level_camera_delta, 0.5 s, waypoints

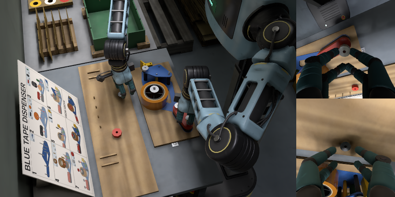R -100 1018 829, 8 100 4, -42 0 91, 38, tips 18 -27 131, 19 27 131, -19 27 131, -19 -27 131. L 117 978 667, -9 100 1, -12 0 -99, 18, tips 18 14 131, 19 -20 132, -19 -6 127, -19 5 127. Base. Camera 1063, -1 79 61, 100 1 0

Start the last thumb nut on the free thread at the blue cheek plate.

R502516500500504500501t500500500i500500500m500500500r500500500 L501507502500500500485t500482493i500528487m500514492r500486492 B500500500
